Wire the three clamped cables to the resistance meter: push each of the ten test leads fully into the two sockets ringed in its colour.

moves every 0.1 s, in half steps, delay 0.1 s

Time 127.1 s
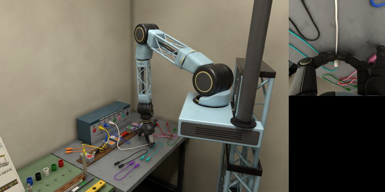C520 R511710600511599511466493594000t500487658i530619661m500508661r470620661e505526589

R499470501t500506497i500496503r500496503
Rm500490494
R503500500
Rt500507496i500498502m500488493r500498502
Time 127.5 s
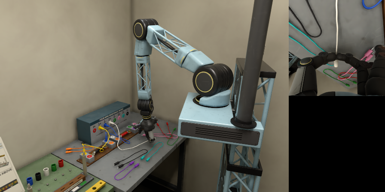C520 R510703600511599511466493594000t500487658i530615664m500508660r470616664e503520585

hold
Rt500508495i500497502m500487492r500497502
R497496500
R496472501500502503500t500509495m500485491
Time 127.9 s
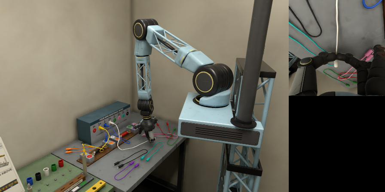C520 R511704600511599511466493594000t500487658i530613666m500508660r470614666e503520585

R487446501495506507500i500499501r500499501
R467428505491518514500t500510494i500499501m500484490r500499501
R443426508486530521500
R423432513485540522500t500511494i500498501m500482489r500498501e476450438
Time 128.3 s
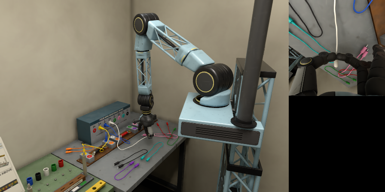C520 R509696600508599509469494595000t500487658i530612667m500508661r470612667e503511579

R416444514486544521500e472468445
R415462510489542524500t500512493i500498501m500481488r500498501e509478489
R422478506493536528500t500513492i500498501m500480486r500498501e557482540
R449490509496526528500e584488569
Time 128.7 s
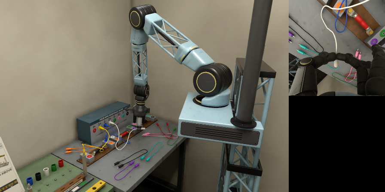C520 R489682602491600498501502600000t500488658i530609669m500508661r470609669e500503569

R473494506497514524500t500513491i500498501m500478485r500498501e587494572
R482498500500508521500e572500559
R484498501502506520500t500514491i500498501m500477484r500498501e543506536
R484500501500506521500e508508512
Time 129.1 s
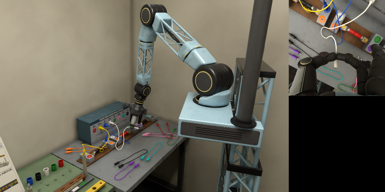C520 R481680603473596499514505599000t500488658i530607670m500508661r470607670e515502581

R482500500502506526500t500515490i500498502m500476483r500498502
R473502500504508537500
R466502504505510547500t500516489i500497502m500475481r500497502
R464504505507506553500e516562553
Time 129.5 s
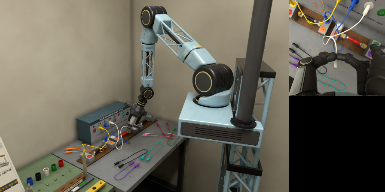C520 R476680603455589502518507598000t500488658i530606671m500508661r470606671e513505583

R463504504510504556500t500517488i500499500m500474480e530578570
R463504504511504557500i500498501m500473479r500498501e530592572
R459504502511504557500e528606569
R456506502514504557500t500518487i500498501m500472478r500498501e525618566
